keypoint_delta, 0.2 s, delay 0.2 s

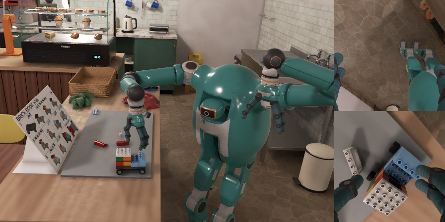R -108 678 1221, -1 100 -1, 74 0 -68, 76, tips 0 -47 146, 12 46 147, -12 46 146. L 372 467 1037, 0 100 0, -72 0 69, 126, tips 0 75 145, 12 -74 147, -12 -74 147. Base. Camera 807, 2 39 92, 100 -5 0

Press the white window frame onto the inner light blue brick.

R475510523472500432532500566t500500500i500500500m500500500 L500500500 B500500500
